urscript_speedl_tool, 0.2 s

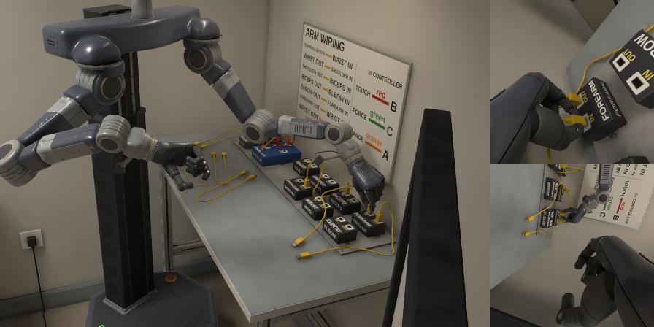R -86 584 1096, 68 53 -50, 59 0 80, 23, tips 16 20 106, 16 74 107, 7 43 74, -10 40 66, -22 39 60. L 398 766 1334, 31 95 0, -39 12 91, 2, tips 15 -34 124, 16 -58 126, 7 -45 63, -10 -43 56, -22 -42 51. Base. Camera 1637, 1 43 90, 100 -3 0

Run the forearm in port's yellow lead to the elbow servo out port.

speedl(in_tool([0.000, 0.000, 0.000, 0.00, 0.00, 0.00]), a=5) # right
rq_move(192) # right
set_thumb([0.000, 0.000, 0.000]) # right
set_index([0.000, 0.000, 0.000]) # right
set_middle([0.000, 0.000, 0.000]) # right
set_ring([0.000, 0.000, 0.000]) # right
set_little([0.000, 0.000, 0.000]) # right
speedl(in_tool([0.005, 0.004, 0.017, 0.00, 0.00, 0.00]), a=5) # left
rq_move(255) # left
set_thumb([0.000, 0.000, 0.000]) # left
set_index([0.000, 0.000, 0.000]) # left
set_middle([0.000, 0.000, 0.000]) # left
set_ring([0.000, 0.000, 0.000]) # left
set_little([0.000, 0.000, 0.000]) # left
set_base([0.000, 0.000, 0.00])
